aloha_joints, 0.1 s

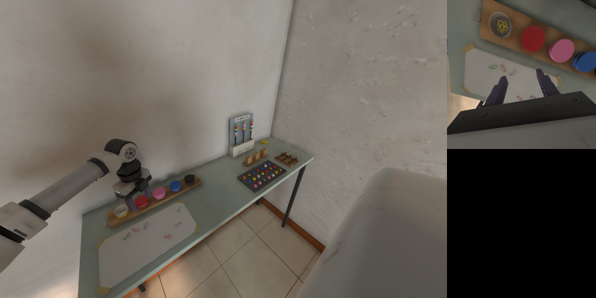R joints -46 98 81 103 82 97 89, 734 -52 96, 3 2 -100, 54 -84 0, 60. Torso joints 537. Base. Camera 241 -56 551, 67 -54 -51, -62 -78 0
[-0.800, 1.715, 1.418, 1.801, 1.426, 1.685, 1.558, 0.55, 0.537, 0.000, 0.000, 0.000]

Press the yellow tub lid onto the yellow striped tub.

[-0.861, 1.733, 1.366, 1.919, 1.358, 1.708, 1.489, 0.55, 0.537, 0.000, 0.000, 0.000]
